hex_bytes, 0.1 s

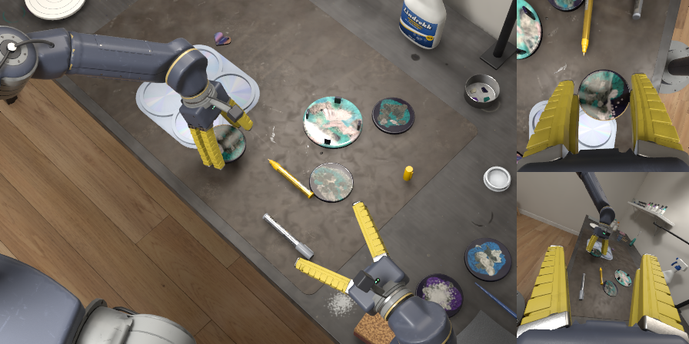R 94 1358 611, -62 7 78, 72 -34 61, 110. L -90 1570 912, 36 91 -22, -52 -1 -86, 88. Camera 1634, -2 88 47, 100 2 0

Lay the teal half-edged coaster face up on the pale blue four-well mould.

8008008008008008000027777657B78658027203F1
